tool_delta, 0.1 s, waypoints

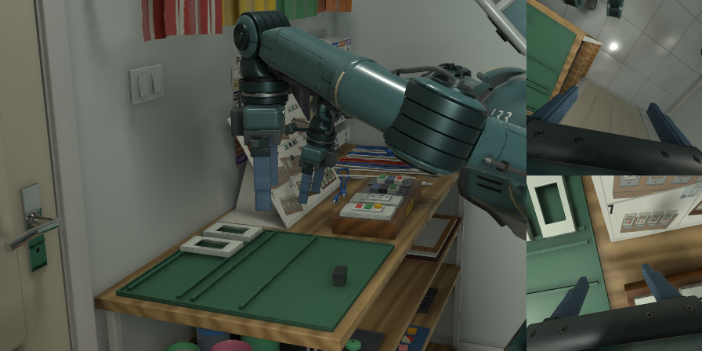R 95 476 1632, -19 98 8, 38 -1 93, 84. L -2 274 963, 0 100 0, -9 0 -100, 110. Base. Camera 1396, -1 26 97, 100 3 0

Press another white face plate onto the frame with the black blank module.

R555429512500497501500 L500500501500500500500 B500500500
